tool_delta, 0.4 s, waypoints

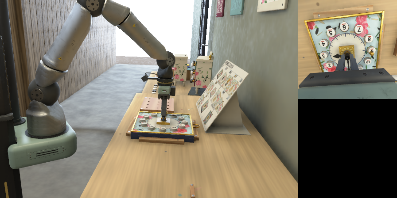R 74 373 1103, 0 100 0, 11 0 99, 15. Base. Camera 453, 1 28 96, 100 -3 0

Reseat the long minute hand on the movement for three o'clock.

R500500498500500500485 B500500500
